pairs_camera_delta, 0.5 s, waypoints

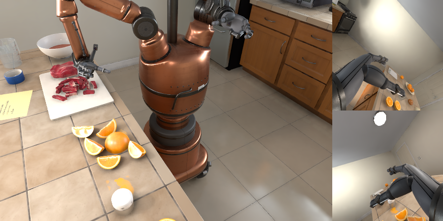R -246 -139 855, 84 32 -43, -49 16 -85, 81, tips 13 -11 103, 20 89 104, 5 90 105, -9 34 56. L 186 -236 680, -48 54 -69, -87 -40 29, 81, tips 13 11 103, 20 -89 104, 5 -89 105, -9 -34 56. Camera 694, 0 -77 -63

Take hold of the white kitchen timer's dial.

R: position x=+30 y=+61 z=-89 rotation rx=+10.7 ry=-16.2 rz=+29.5 thumb thumb_x=+0 thumb_y=+0 thumb_z=+0 index index_x=+0 index_y=+0 index_z=+0 middle middle_x=+0 middle_y=+0 middle_z=+0 ring ring_x=+0 ring_y=+0 ring_z=+0 | L: position x=-80 y=+100 z=-11 rotation rx=+8.4 ry=+17.8 rz=-2.2 thumb thumb_x=+0 thumb_y=+0 thumb_z=+0 index index_x=+0 index_y=+0 index_z=+0 middle middle_x=+0 middle_y=+0 middle_z=+0 ring ring_x=+0 ring_y=+0 ring_z=+0
